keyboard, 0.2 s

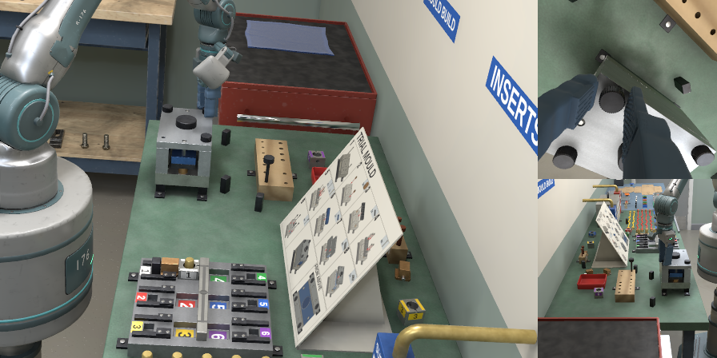R -59 812 1795, 3 100 -8, 40 -8 -91, 32. Base. Camera 967, 5 48 88, 99 -11 0

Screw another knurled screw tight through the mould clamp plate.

> w3 q8
